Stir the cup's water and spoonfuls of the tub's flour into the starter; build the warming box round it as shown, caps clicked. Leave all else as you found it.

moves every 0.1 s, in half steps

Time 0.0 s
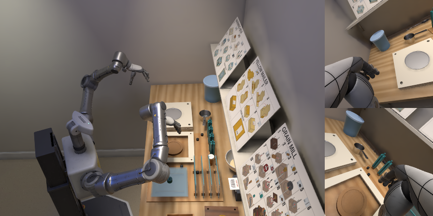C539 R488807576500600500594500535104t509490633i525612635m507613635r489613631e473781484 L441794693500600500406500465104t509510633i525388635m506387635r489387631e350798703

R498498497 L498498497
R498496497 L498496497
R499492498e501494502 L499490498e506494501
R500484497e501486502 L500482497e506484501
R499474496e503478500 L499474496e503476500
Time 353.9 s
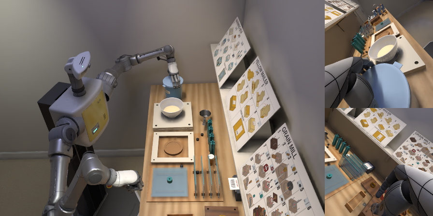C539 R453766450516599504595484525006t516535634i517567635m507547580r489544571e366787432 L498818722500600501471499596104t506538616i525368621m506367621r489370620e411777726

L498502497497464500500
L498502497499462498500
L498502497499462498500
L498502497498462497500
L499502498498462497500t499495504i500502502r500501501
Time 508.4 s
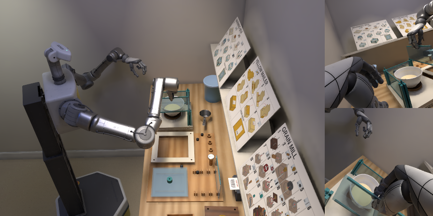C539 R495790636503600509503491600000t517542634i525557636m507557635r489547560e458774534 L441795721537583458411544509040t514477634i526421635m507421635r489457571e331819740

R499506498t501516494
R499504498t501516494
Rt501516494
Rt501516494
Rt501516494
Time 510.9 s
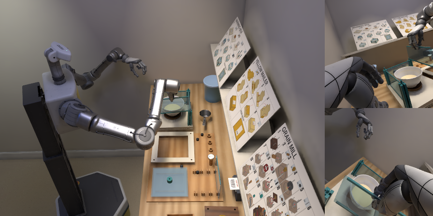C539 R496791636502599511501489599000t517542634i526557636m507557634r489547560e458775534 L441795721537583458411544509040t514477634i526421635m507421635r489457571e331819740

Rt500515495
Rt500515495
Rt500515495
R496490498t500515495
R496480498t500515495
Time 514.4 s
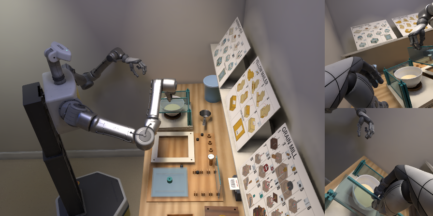C539 R492791636503600509503491600000t517542634i526557635m507557635r489547560e458775533 L441795721537583458411544509040t514477634i526421635m507421635r489457571e331819740

R499528498t499515494
R499542498t498515494
R499548498t498515495
R496552498t498515495
R498552497t498515495
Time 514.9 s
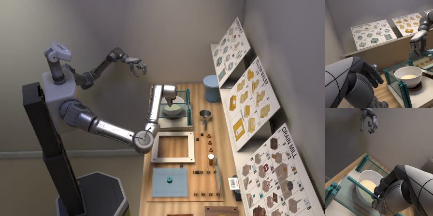C539 R493803636503600509503491600000t517542634i526557635m507557635r489547560e456782532 L441795721537583458411544509040t514477634i526421635m507421635r489457571e331819740

R498552497t498515494
R499552498t498515494
R497546500t498515494
R497534500t498515494
R498524497t498515494
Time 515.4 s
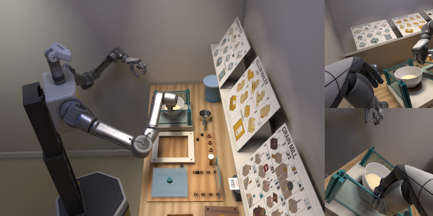C539 R493815636503600509503491600000t517542634i526557635m507557635r489547560e453789532 L441795721537583458411544509040t514477634i526421635m507421635r489457571e331819740

R498516497t498515494
R499508498t498515494
R499502498t498512496i498493497m499495498
Rt499505499i499497499m500498499
Rt500499500i500501500m500501500
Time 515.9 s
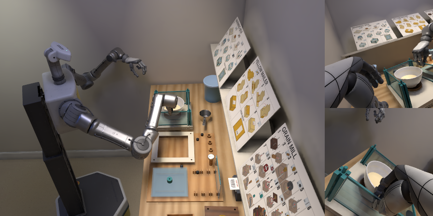C539 R492819636503600509503491600000t517541634i525557635m507557635r489547560e452790531 L441795721537583458411544509040t514477634i526421635m507421635r489457571e331819740

hold
Rt500499500i500501500m500501500
Ri500501500m500501500
Rt500498500i500503500m500503500
Rt499495500i500506500m500506500r500499503
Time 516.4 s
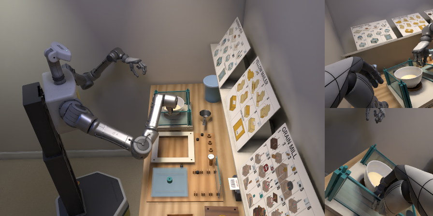C539 R493819636503600509503491600004t517539634i526559635m507560635r489547560e452790531 L441795721537583458411544509040t514477634i526421635m507421635r489457571e331819740

Ri500506500r500498506
Rr500497507
Rt500500501r500498507
Rt500501500m500501500r500499505
hold
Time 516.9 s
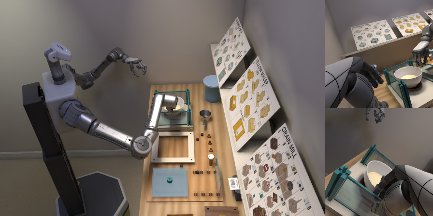C539 R493819636503600509503491600014t516535635i526565635m507565635r489544570e452790531 L441795721537583458411544509040t514477634i526421635m507421635r489457571e331819740

hold
R499480498r500500501
R498460497500502500500t500498500i500502500m500502500
R503442490500508500500
R507434479500516500500t500498500i500502500
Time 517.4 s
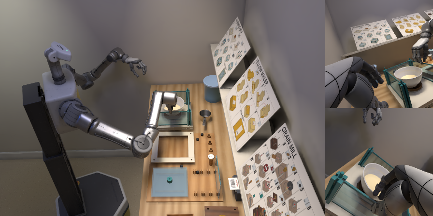C539 R493811635504600509505491599016t516535634i526567635m507567635r489544571e453787531 L441795721537583458411544509040t514477634i526421635m507421635r489457571e331819740

R518444458500526500500
R529456437501534502500
R539470419501536502500
R546482409500536500500
R548492405498534501500
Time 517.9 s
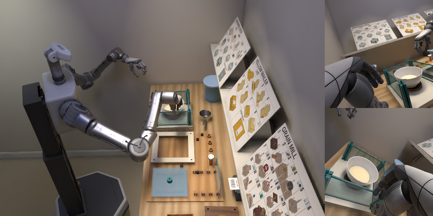C539 R502801618505600508535491593017t516534634i526567635m507568635r489544571e450781518 L441795720537583458411544509040t514477634i526421635m507421635r489457571e331819740

R546498403498532501500
R548500405500530500500
R548502405500530500500
R546502403498530501500
R545502404498530501500
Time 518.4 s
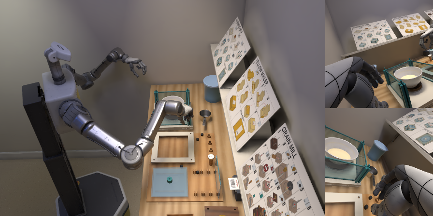C539 R514801594506600506558492581017t516534634i526567635m507568635r489544571e442778504 L441795720537583458411544509040t514477634i526421635m507421635r489457571e331819740

R546502406500532500500
R548502405500532500500
R548502405498530501500
R547502408498530501500
R546500406497532500500
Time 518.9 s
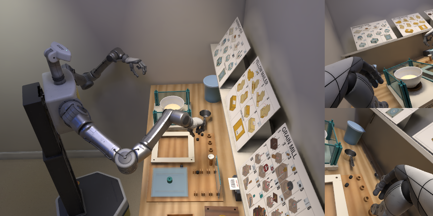C539 R529802565505600505581493558017t516534634i526567635m507568635r489544571e437775496 L441795720537583458411544509040t514477634i526421635m507421635r489457571e331819740

R546500406497532500500
R546502406500530500500
R546504406500530500500e500490497
R546506406497532500500
R547510408497534500500
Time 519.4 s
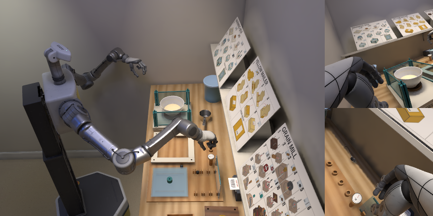C539 R542804538505600503595494532017t516534634i526568635m507568635r489544571e436772494 L441795720537583458411544509040t514477634i526421635m507421635r489457571e331819740

R545518414499534498500
R539526424499534498500
R529534442497532500500
R519536460497526500500
R510528477497520500500
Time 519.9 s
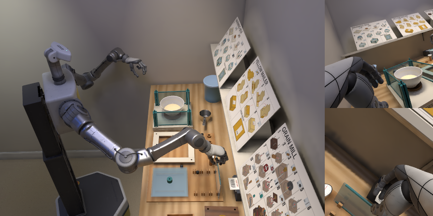C539 R552812519505600501600495503018t516534634i526568635m507568635r489544571e438775498 L441795720537583458411544509040t514477634i526421635m507421635r489457571e331819740

R504520489499514498500
R500508497499506498500
R498502501
hold
hold
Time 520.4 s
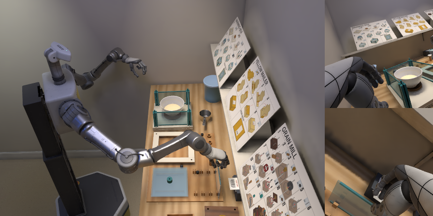C539 R553815517505600500600495497018t516534634i526568635m507568635r489544571e439777499 L441795720537583458411544509040t514477634i526421635m507421635r489457571e331819740

hold
hold
R497496502
R495496504
hold
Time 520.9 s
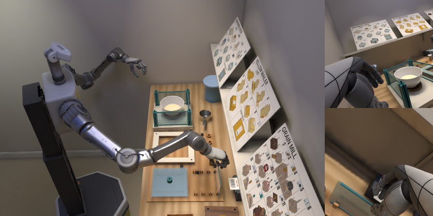C539 R553815518505600500600495497018t516534634i526568635m507568635r489544571e439777499 L441795720537583458411544509040t514477634i526421635m507421635r489457571e331819740

hold
R501512502
R501526502
R501532502
R500530500
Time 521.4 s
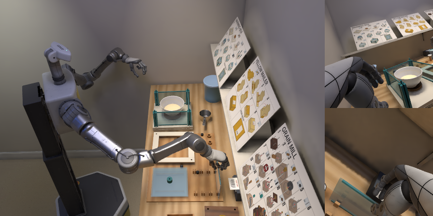C539 R554820518505600500600495497018t516534634i526568635m507568635r489544571e439779500 L441795720537583458411544509040t514477634i526421635m507421635r489457571e331819740

R497526500
R496522501
R496510501
hold
hold
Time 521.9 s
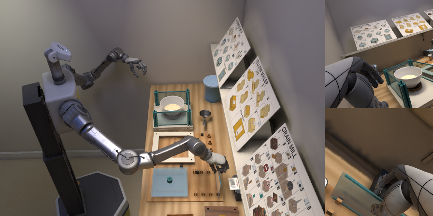C539 R553825518505600500600495497018t516534634i526568635m507568635r489544571e439782501 L441795720537583458411544509040t514477634i526421635m507421635r489457571e331819740

Rt500501500i500498500m500499500
Rt501504500i500495500m500496500
hold
Rt501504500i500495500m500496500
Rt501503500i500495500m500496500
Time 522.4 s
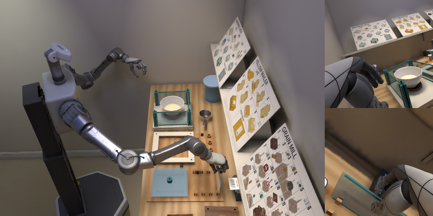C539 R553825518505600500600495497009t516538634i526563635m507564635r489544571e439782501 L441795720537583458411544509040t514477634i526421635m507421635r489457571e331819740

Rt500503500i500495500m500496500
Rt500503501i500494500m500496501
Rt500503500m500495500
Rt500499500i500499499m500495500
Rt500505498i499497498m500499498
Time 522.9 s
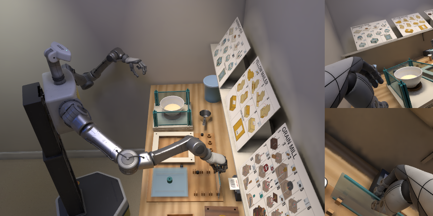C539 R553824518505600500600495497002t517539635i526557636m507557636r489544571e439782501 L441795720537583458411544509040t514477634i526421635m507421635r489457571e331819740

Rt501512496i498494498m499497498r500500497
Rt502519493i498492497m499495496
Rt502518494i498491497r500500497
Rt501517494m500494497r500500497
Rt501516494r500500497
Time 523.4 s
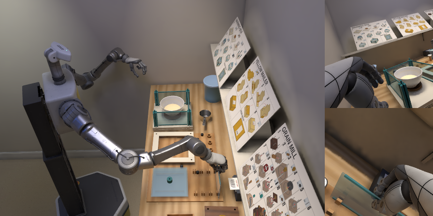C539 R553825518505600500600495497000t517542634i526557636m507557634r489544568e439782501 L441795720537583458411544509040t514477634i526421635m507421635r489457571e331819740

Rt501516494r500500497
Rt501516494i497490496r500500497
R498494501t501516494r500501497
R498480501t501516494r500501497
R497460500t501516494
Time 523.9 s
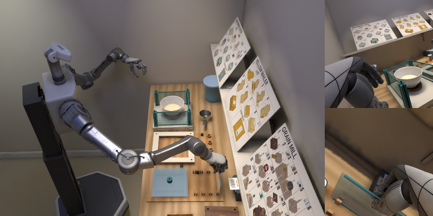C539 R554823518505600500600495497000t517542634i526557636m507557635r489544563e439781501 L441795720537583458411544509040t514477634i526421635m507421635r489457571e331819740

R496440501t501516494r500501498
R496426501t501516494
R495410504t501516494r500501499e510454497
R491400507500498500500t501516494r500501499
R473402521500494500500t501516494
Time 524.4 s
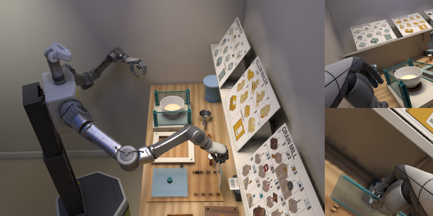C539 R553803518506600500600494497000t517542634i526557636m507558635r489546561e440771498 L441795720537583458411544509040t514477634i526421635m507421635r489457571e331819740

R454408536500488500500t501516494
R442418545500486500500t501516494
R435426550501486502500t501516494
R432432556501486502500t501516494
R430436560501486502500t501516494
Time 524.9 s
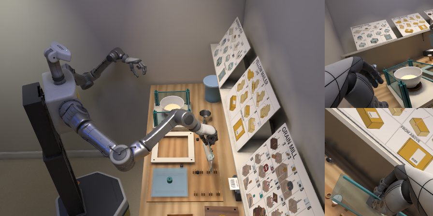C539 R538782531507600500599493509000t517542634i526557636m507557635r489546560e435763491 L441795720537583458411544509040t514477634i526421635m507421635r489457571e331819740

R429440562501488502500t501516494
R428442564501488502500t501516494
R428444566501488502500t501516494
R430448570501490502500t501516494
R430450572501490502500t501516494
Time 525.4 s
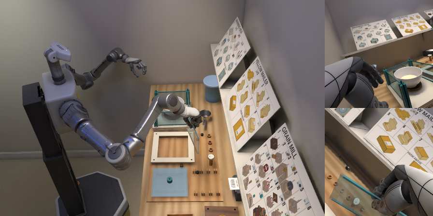C539 R522768546507600501598493518000t517542634i526557636m507558635r489546560e433757488 L441795720537583458411544509040t514477634i526421635m507421635r489457571e331819740

R431452574501490502500t500516494
R433454577501490502500t500516494
R435456579501488502500t500516494
R437458582501488502500t500516494
R439460585501490502500t500516494
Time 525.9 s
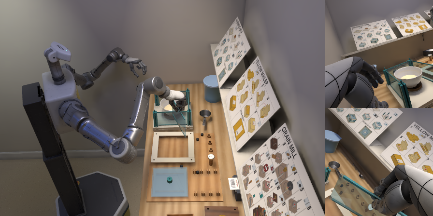C539 R503755569507600502596493529000t517542634i526557636m507557635r489546560e438752494 L441795720537583458411544509040t514477634i526421635m507421635r489457571e331819740

R441462587501490502500t500516494
R443466590501490502500t500516494
R446470593500490500500t500516494m499495498e541468556
R447474595500490500500t500516494e535452554
R450482595501492502500t500516494e531450557
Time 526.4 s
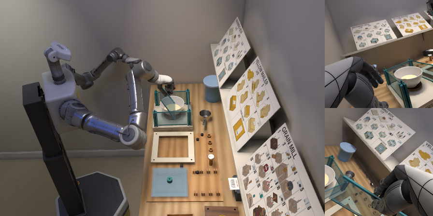C539 R490747592507600502593493536000t517542634i526557636m507558635r489546560e449744508 L441795720537583458411544509040t514477634i526421635m507421635r489457571e331818740

R455488598503492500500t500516494e537470570
R460496602502492499500t500516494e535470574
R465506601502494499500t500516494e532474577
R468514599t500516494e532490584
R471524599t500516494e530498591
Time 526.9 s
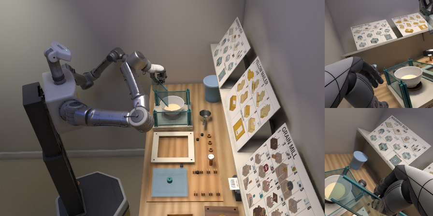C539 R479747619507600502591492541000t517542634i526557636m507558635r489546560e459736529 L441795721537583458411544509040t514477634i526421635m507421635r489457571e331819740

R475532598t500516494e522490584
R478540596502504499500t500516494e518492585
R479550590503510498500t500516494
R481558586503514498500t500516494e513514589
R480566579502518499500t499516494e505498585
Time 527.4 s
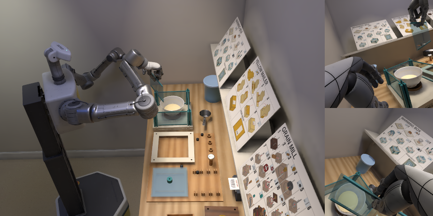C539 R473758646508600502593492537000t517542634i526557636m507558635r489546560e464736553 L441795721537583458411544509040t514477634i526421635m507421635r489457571e331819740

R481572570502524499500t499516494e498482582
R481574558502532499500t499516494e494480581
R482572545502534499500t499516494e491476576
R485564529502530499500t499516494e488476565
R489546516502526499500t499516494e490482546
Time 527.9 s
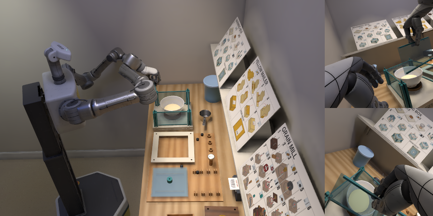C539 R468780664509600500599491509000t517542634i526556636m507558635r489546560e462730575 L441795721537583458411544509040t514477634i526421635m507421635r489457571e331819740

R491530507502520499500t499516494e491488535
R494520502502512499500t499516494e492492526
R496508498500506500500t499516494e497498512
Rt499516494e499500506
R498498497t499516494i498491496
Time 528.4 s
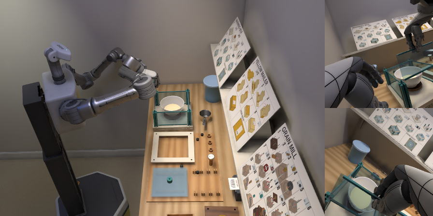C539 R467785665509600499600491498000t517542634i526556636m507558635r489546560e460728580 L441795721537583458411544509040t514477634i526421635m507421635r489457571e331819740

Rt499516494
Rt499516494
Rt499516494
R499498496t499516494
R499498493t499516494
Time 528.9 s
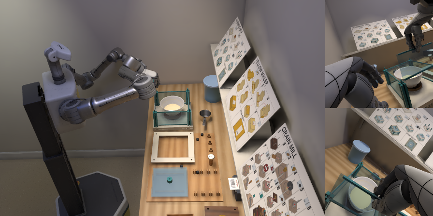C539 R467786665509600499600491498000t517542634i526556635m507558635r489546560e461728580 L441795721537583458411544509040t514477634i526421635m507421635r489457571e331819740

Rt499516494
Rt498516494
Rt498516494
Rt498516494
R498500497500502500500t498516494
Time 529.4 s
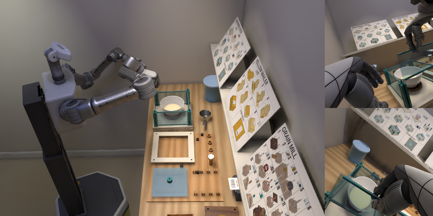C539 R467786665509600499600491498000t517542634i526556635m507558635r489546560e461728579 L441795721537583458411544509040t514477634i526421635m507421635r489457571e331819740

R499506498499506498500t498516494e495494514
R499510498498510497500t498516494e492486522
R499508498498510497500t498516494e492486519
R499506498t498516494e494490512
R498508497t498516494e498498507
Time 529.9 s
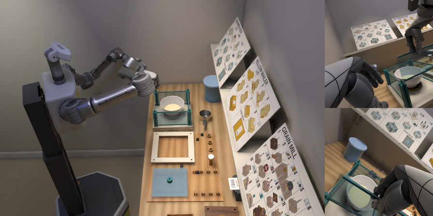C539 R468788665511599497599489492000t517542634i526556635m507558635r489546560e459725583 L441796721537583458411544509040t514477634i526421635m507421635r489457571e331819740

R499508496t498516494
R499510496t498516494
R498510497t498516494
Rt498516494i497492497
Rt498516494
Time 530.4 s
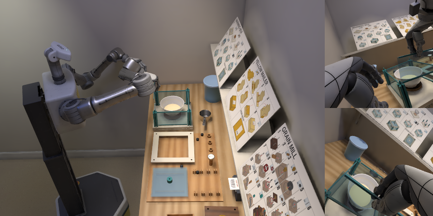C539 R467791665511599497599489492000t517542634i526556635m507558635r489546560e459726584 L441795721537583458411544509040t514477634i526421635m507421635r489457571e331819740

Rt498516494
Rt498516494i498491497
R500494497t498516494m500494497
R500484497t498516494
R498478497t498516494
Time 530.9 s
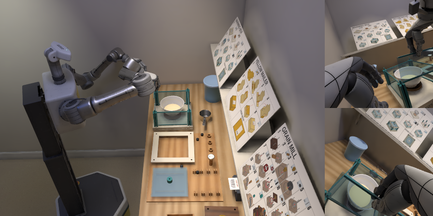C539 R468790665511599497599489492000t517542634i526556636m507558635r489546560e459725583 L441795721537583458411544509040t514477634i526421635m507421635r489457571e331819740

R498478497t498516494m499494497
R498484497t498516494
Rt498516494
Rt498516494
R500496497t498516494
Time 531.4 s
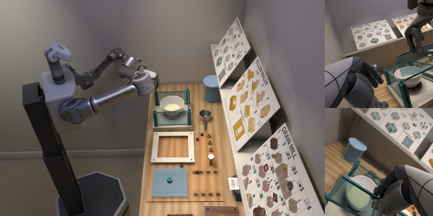C539 R468787665511599497599489492000t517542634i526556636m507558635r489546560e459724583 L441795721537583458411544509040t514477634i526421635m507421635r489457571e331819740

Rt498516494
R498500497500502497500t498516494
R498504497t498516494e494492512
R499508498499502498500t498516494e491484515
R499510498t497516494e493488511
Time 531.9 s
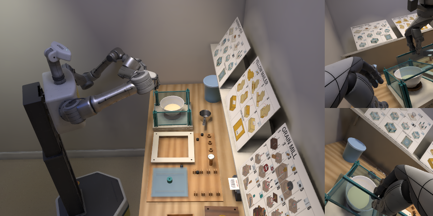C539 R468788665512599496599488490000t517542634i526556636m507558635r489546560e458722584 L441795721537583458411544509040t514477634i526421635m507421635r489457571e331819740

R498510497t497516494e496494508
R499508496t497516494
R499508496t497516494
Rt497516494
Rt497516494
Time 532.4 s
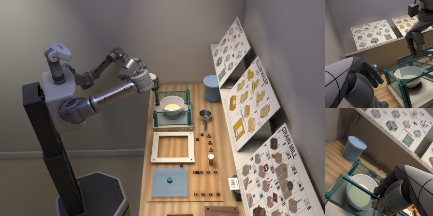C539 R468791665512599496599488490000t517542634i526556636m507558635r489546560e458721585 L441795721537583458411544509040t514477634i526421635m507421635r489457571e331819740

Rt497516494
Rt497516494
R499504496t497516494i497491496
R499518496t497516494
R498534497t497516494
